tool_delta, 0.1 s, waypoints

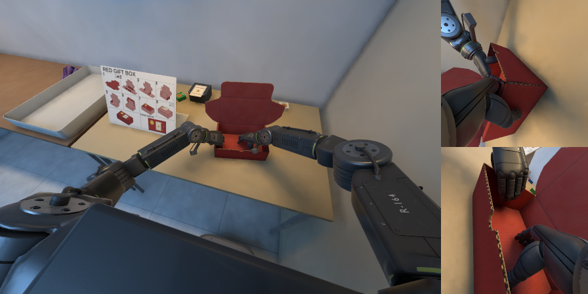R 129 629 453, 1 100 0, -64 1 77, 81, tips 13 -10 103, 18 89 104, 3 90 104, -10 90 102, -24 88 86. L -20 606 463, -1 88 48, -100 -3 3, 4, tips 12 -32 103, 16 -48 104, 3 -49 106, -11 -50 101, -24 -49 92. Base. Head 16 54. Camera 1423, 0 81 59, 100 0 0

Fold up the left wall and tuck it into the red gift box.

R500497516507501500499t500499500i500499500m494509501r500499500l501499501 L509497518491500499496t505473486i501513495m501512495r500501500l501502499 B500500499 E498499
